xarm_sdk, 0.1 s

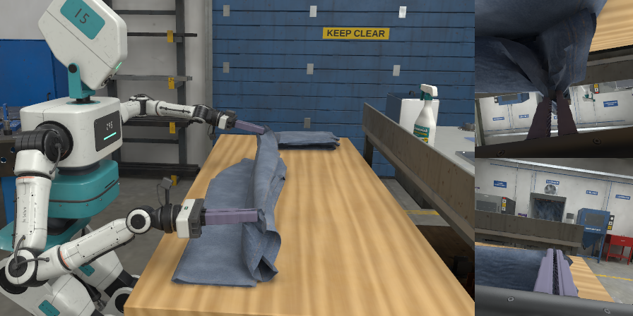R 625 -364 129, 100 5 7, 6 -100 0, 4. L 605 446 168, 97 -9 -21, 9 100 0, 10. Base. Camera 682 -1308 517, -10 96 -26, 99 10 1
right.set_servo_cartesian([625.0, -363.7, 129.1, -3.4, -85.8, -173.5])
right.set_gripper_position(29)
left.set_servo_cartesian([604.9, 446.1, 168.4, -179.1, 77.8, 175.6])
left.set_gripper_position(66)
base.move(0.0, 0.0, 0.0)

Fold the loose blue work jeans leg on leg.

right.set_servo_cartesian([608.0, -363.6, 129.9, -2.1, -84.8, -174.7])
right.set_gripper_position(17)
left.set_servo_cartesian([597.9, 448.1, 164.4, -179.1, 77.8, 175.6])
left.set_gripper_position(35)
base.move(0.2, 0.0, 0.0)
